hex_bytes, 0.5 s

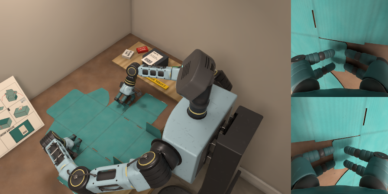R -101 1310 1117, -27 89 -36, -54 -45 -71, 18, tips 19 -17 109, 19 17 109, -19 16 109, -19 -17 109. L -327 1310 823, 26 90 36, -54 44 -72, 18, tips 18 18 109, 19 -17 109, -19 -17 109, -19 18 109. Base. Camera 1311, 1 74 67, 100 -2 0

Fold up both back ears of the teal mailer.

7FC8E17075BE80A803D9680081280380080080080080080080081080F7FE71D709A41800805D7980C7F8807800800800800800800800800800800800800
